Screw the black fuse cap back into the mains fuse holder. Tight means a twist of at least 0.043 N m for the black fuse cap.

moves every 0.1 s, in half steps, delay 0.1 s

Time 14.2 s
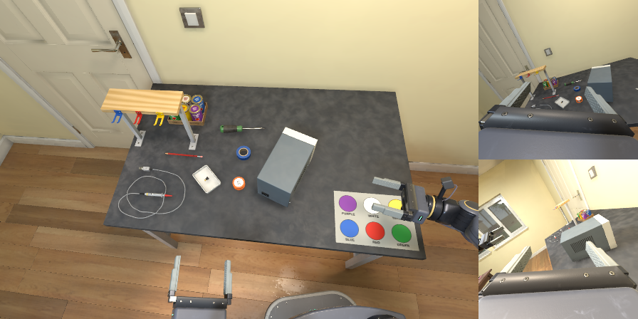C562 R583695322407507535535544583110e640649235 L466670274501507600591541497110e500676146

hold
R500496500 L500496500
R500490500e500490500 L500488500e500490500
R500480500e500478500 L500480500e500478500
R500468498e500466502 L500470498e500468498
R500462498e500460500 L500462498e500462498
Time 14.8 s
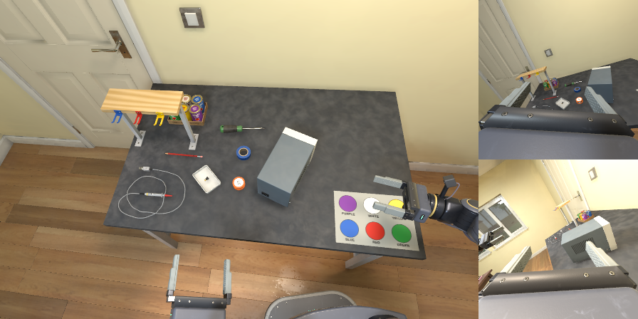C562 R583691322407507535535544583110e640646235 L466666274501507600591541497110e500674146

R500452500e500458498 L500452500e502456500
R500444500e501458494 L500444500e503452505
R500452500e501458496 L500452500e504456503
R500458500e500458500 L500458498e500458500
R500458500e500458502 L500458500e498460500
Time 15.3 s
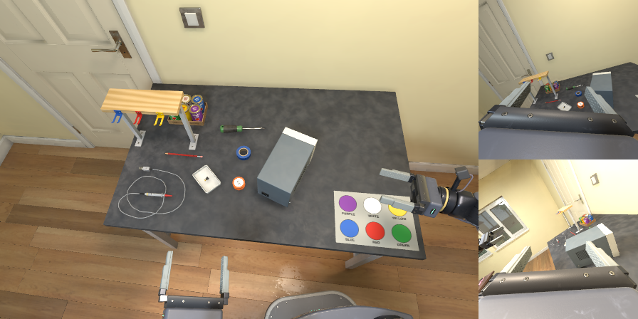C562 R583678322407507535535544583110e640635234 L466654274501507600591541497110e501662147

R500458498e500460500 L500458500e500460500
R500460498e500460500 L500460500e500460500
R500460500e500460500 L500460498e500462500
R500460500e500460500 L500460498e500462500
R500460500e500460500 L500460500e500460500
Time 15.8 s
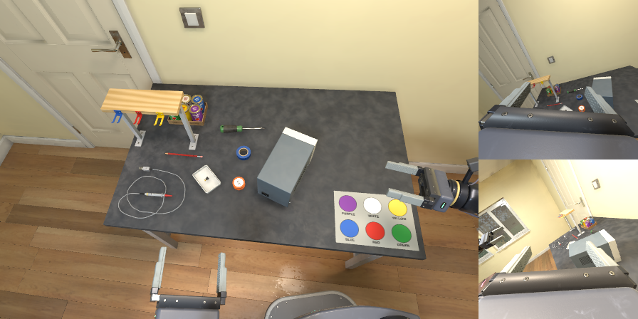C562 R583667322407507535535544583110e640624234 L466642274501507600591541497110e501651146

R500460498e500460500 L500458500e500460500
R500460500e500460500 L500460500e500460500
R500462498e500460502 L500462498e498462498
R500462500e500460502 L500462498e498462498
R500456500e500458500 L500456500e500458500
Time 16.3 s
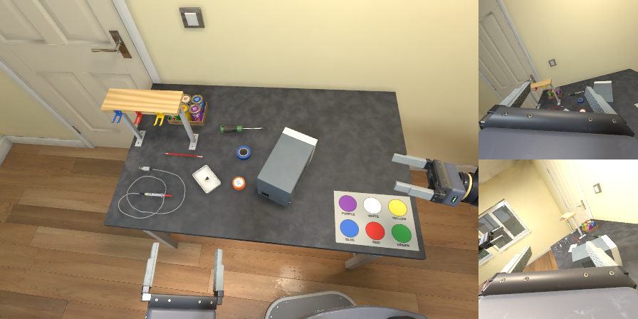C562 R583657322407507535535544583110e640614234 L466632274501507600591541497110e501640146

R500458500e500460500 L500458500e500458500
R500460498e500460500 L500460500e500460500
R500460498e500460500 L500462498e500460500
R500458500e500458500 L500458498e500458500
R500460500e500458502 L500458500e500460500
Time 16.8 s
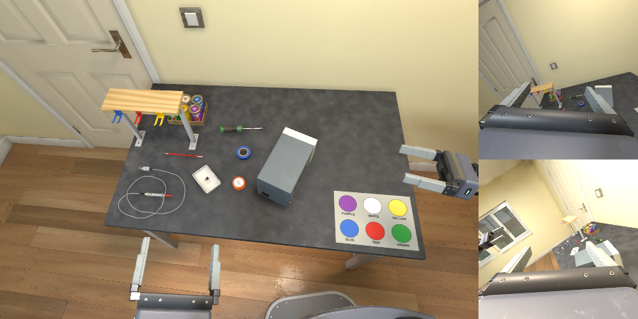C562 R583646322407507535535544583110e640602234 L466621274501507600591541497110e501629146

R500464500e499460504 L500464500e496462499
R500474500e501462506 L500474500e495468495
R500484500e501476504 L500484498e496480497
R500492498e500490500
hold
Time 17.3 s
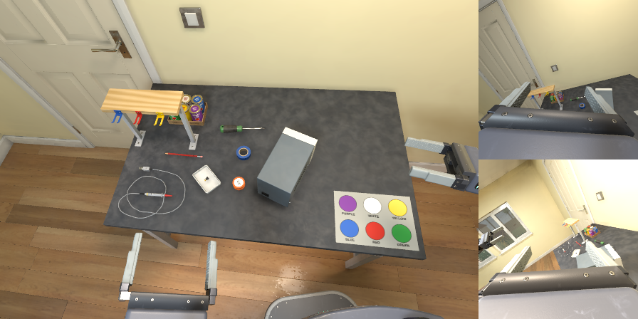C562 R583639322407507535535544583110e640592236 L466614274500507600591541497110e500620146

L500496500
hold
hold
B501500501
B507499504
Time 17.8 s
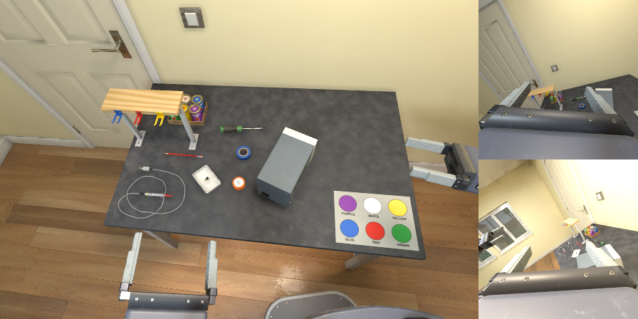C562 R583638322407507535535544583110e640592235 L466613274501507600591541497110e500620146

B517499511
B529498518
R499502508 B540497525
B549497531
B556497535
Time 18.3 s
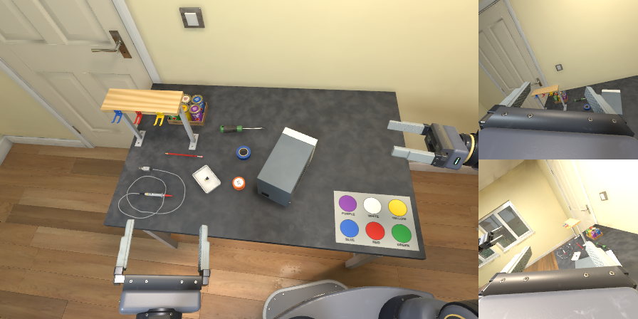C562 R575638337405507529529544585110e637592251 L461613282494507600591541503110e502620155

B561497538
B566497542
B566497542
B564497541
B560497538
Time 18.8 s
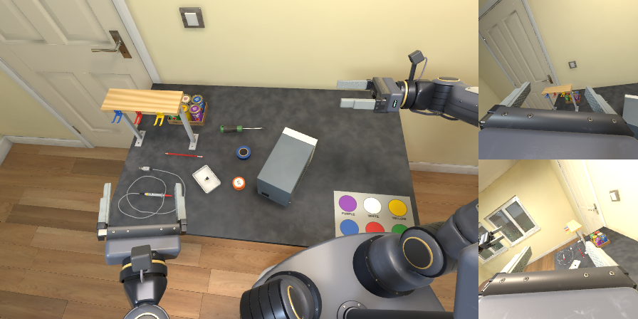C562 R551639372401507515516544588110e626592294 L447613300479507598590541516110e506620179

B555497535
B547497529
B537497523
B526498517
B515499510
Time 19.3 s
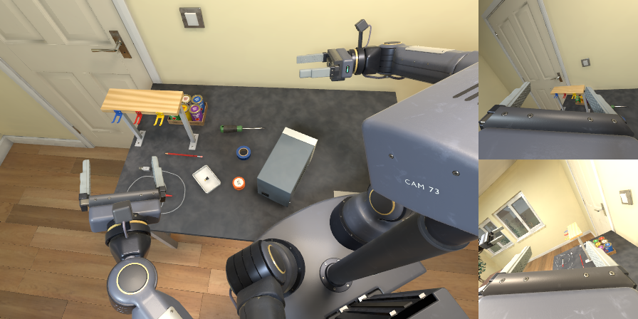C562 R529639395400507503506544590110e612592328 L434614312469507595587541526110e507620200

hold
hold
hold
hold
hold
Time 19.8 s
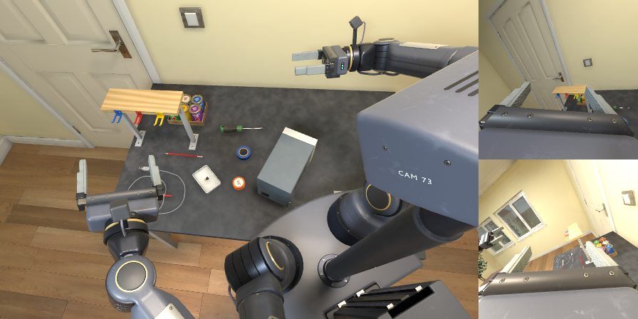C562 R527638396400507502505544590110e610592333 L433613312468507594587541527110e507620203

hold
hold
R468528487505492491491
R436558476511484483482
R422572471512480482500
R427572471511482483473
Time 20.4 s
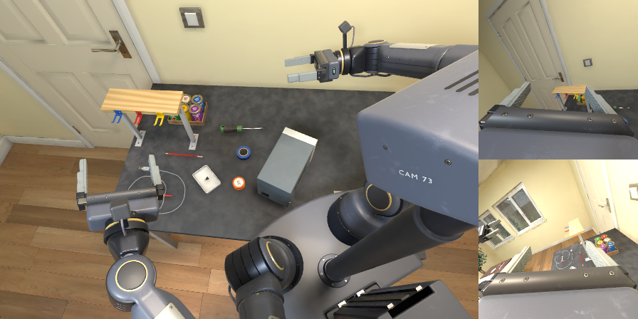C562 R520645394401513497503540592110e607593338 L433613312468507594587541527110e507620203

R430574470513482484500
R431576471513482484484
R432578474513482484500
R434578475512482486491
R437580474512484486500
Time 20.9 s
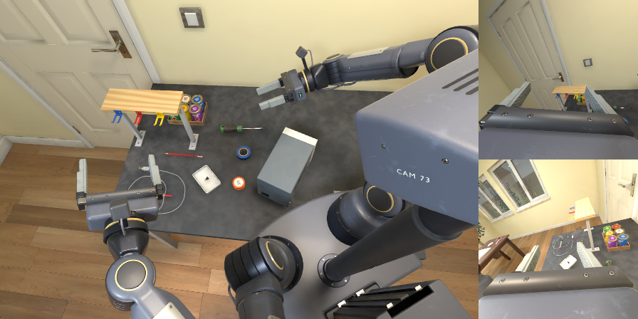C562 R501665387406529482491530595074e595597353 L433613312468507594587541527110e507620203

R438580475514484487491
R440578476514482487500
R439580478513482489492
R442582477513484489500
R444582478513484489491
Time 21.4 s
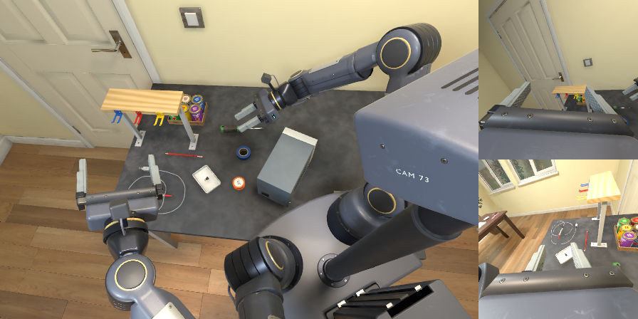C562 R483687380414542471478520595048e578605366 L433613312468507594587541527110e507620203

R445584479513482489500
R448584478515482490491
R450586479515482490500e421550511
R452586480514482492500e419554506
R452590480514482492500
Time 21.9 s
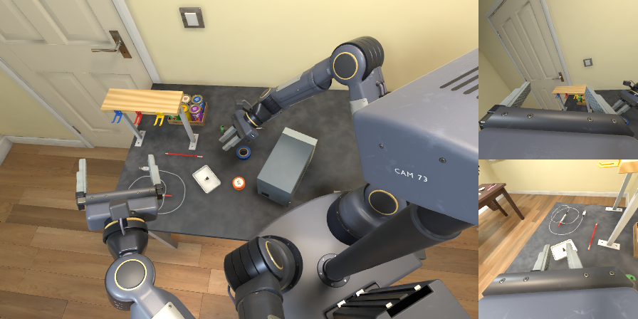C562 R468710375424555464463511592030e557618373 L433613312468507594587541527110e507620203

R453590481515482490500
R457588483515482490500
R459590484514482492500
R462592486516482493500
R465590485516482493500
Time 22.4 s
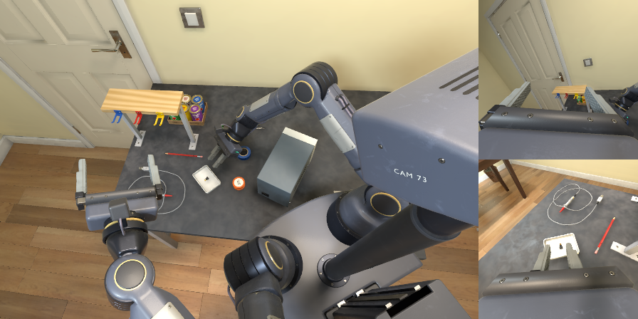C562 R455735370437566459448504585030e536636372 L432613312468507594587541527110e507620203

R480552491509488496500
hold
hold
hold
R503498499
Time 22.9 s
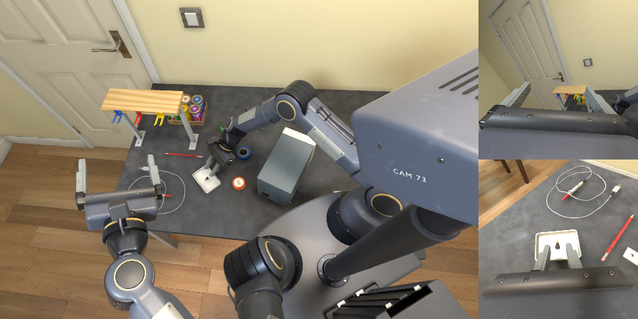C562 R450748368443571458440500580030e528646370 L432613312468507594587541527110e507620203

hold
hold
R504496500
hold
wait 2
R493524487500502500497
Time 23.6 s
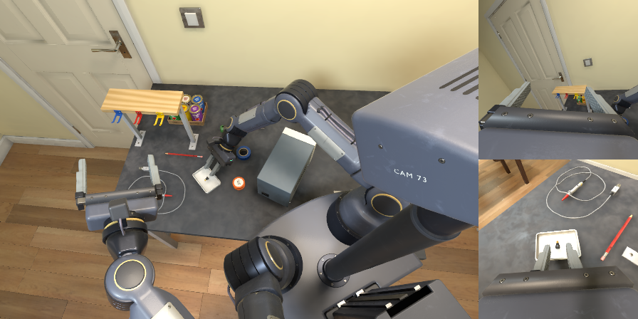C562 R450748369443571458440500580030e528646370 L432613312468507594587541527110e507620203

R487544479
R489536483
hold
hold
hold
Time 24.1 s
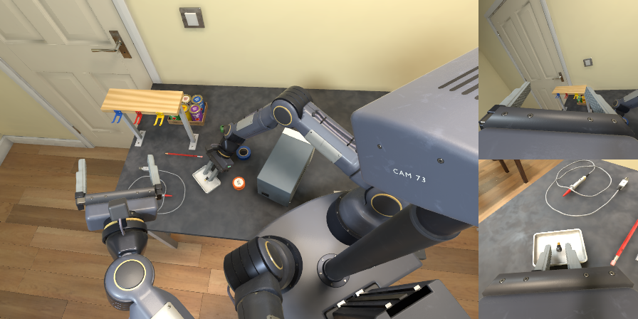C562 R448754366443571458441500581027e526652369 L432614312468507594587541527110e507620203

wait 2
R503500499
R501502498
R501502498
R501502498
R501502498
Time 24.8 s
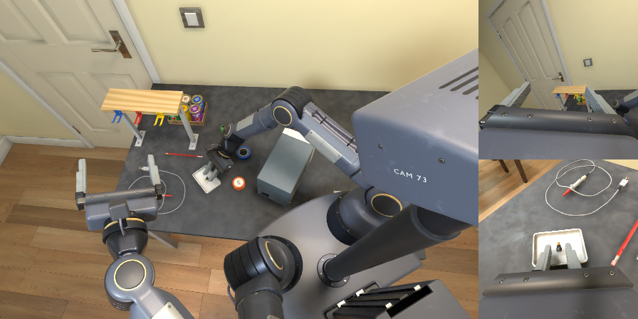C562 R448755366443571458441500581027e526652369 L432614312468507594587541527110e507620203

R501504498
R501504498
R501504498
R501502498
R501502498
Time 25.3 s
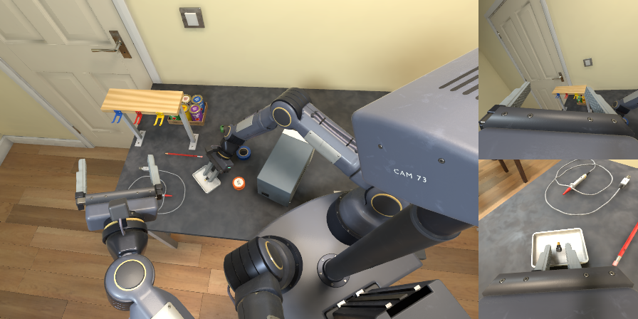C562 R447756365443571458441500581027e525653369 L432613312468507594587541527110e507620203

R501504498
R502504497
R503498499
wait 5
R503498499500500500494
R501498498
R501498498500500500492
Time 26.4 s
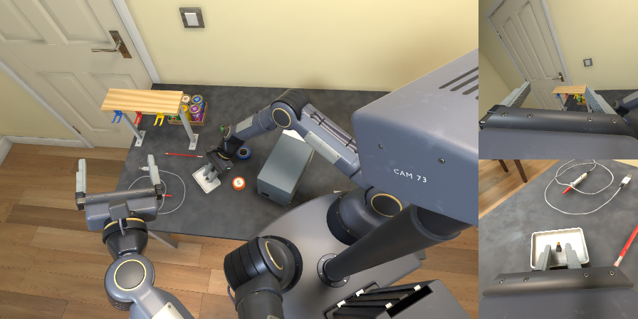C562 R447757365443571458441500581027e525654369 L432613312468507594587541527110e507620203

hold
R503498499500500500492
hold
R502498501500500500495
hold
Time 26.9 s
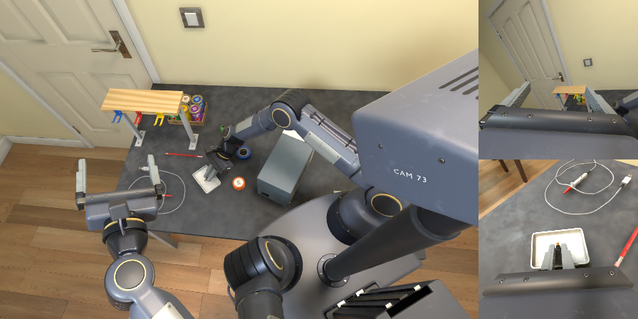C562 R447757365443571458441500581012e525654369 L432613312468507594587541527110e507620203

R503498499500500500496
hold
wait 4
R507454504
R512410507
R523394513
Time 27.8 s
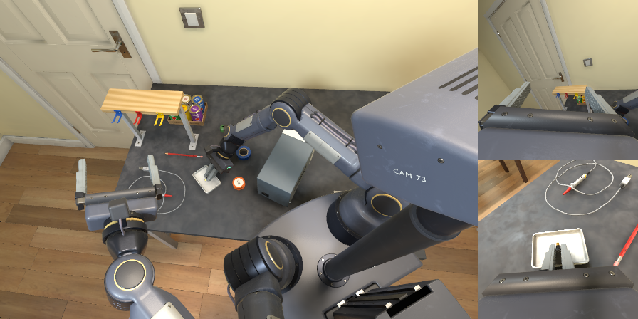C562 R447753365443571458441500581011e526651369 L432614312468507594587541527110e507620203

R534402517499496502500
R545408527498494503500
R557414534498492503500
R566424537496490503500
R572432540496490503500
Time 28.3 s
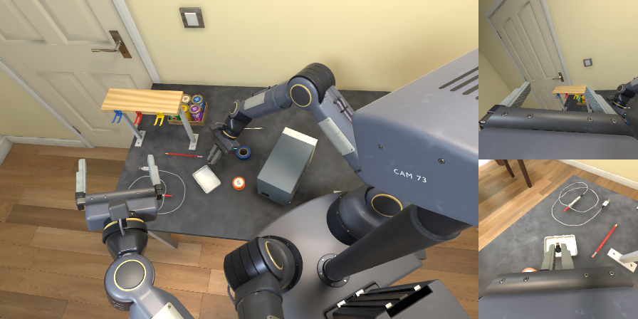C562 R457727372443570456439499579011e537630369 L432614312468507594587541527110e507620203

R578440545496490503500
R581448547496490503500
R585458549496490503500e549480515
R591464550498490503500e549484515
R590472548498490503500e547492519
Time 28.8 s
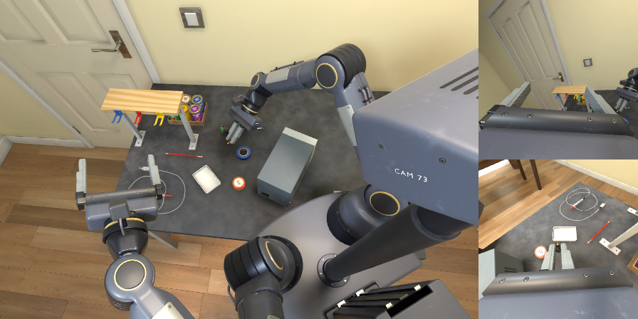C562 R478712384446567449432500573011e552621372 L432613312468507594587541527110e507620203

R594478550496492503500e547498522
R592484549496492503500e543504522
R593490547496490503500
R597496547496490503500
R597502547496492503500
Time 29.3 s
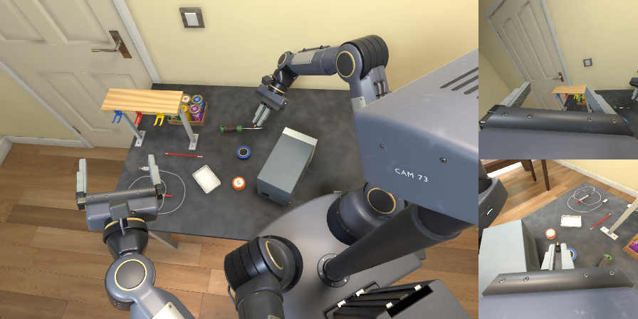C562 R503707397448564443426500567011e565620377 L433613312468507594587541527110e507620203

R595508543496492503500
R597514540496490503500
R599522536496490503500
R596528533496490503500
R596538526496490503500
